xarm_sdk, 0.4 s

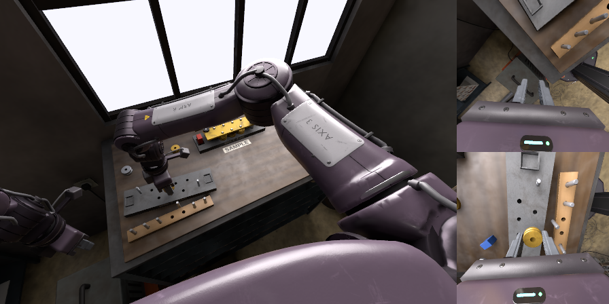R 474 78 92, 1 0 -100, -98 -17 -1, 38. L 363 319 107, 0 0 -100, -66 -75 0, 23. Base. Camera 128 -21 662, 58 -20 -79, -32 -95 0
right.set_servo_cartesian([473.7, 78.3, 92.4, -179.7, -0.2, -80.0])
right.set_gripper_position(294)
left.set_servo_cartesian([362.6, 318.7, 107.0, 179.9, -0.1, -41.2])
left.set_gripper_position(180)
base.move(0.0, 0.0, 0.0)

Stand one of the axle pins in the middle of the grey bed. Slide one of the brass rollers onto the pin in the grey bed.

right.set_servo_cartesian([472.1, 80.7, 79.7, -180.2, 0.1, -80.0])
right.set_gripper_position(10)
left.set_servo_cartesian([362.5, 318.9, 107.0, 179.9, -0.1, -41.1])
base.move(0.1, 0.0, 0.0)
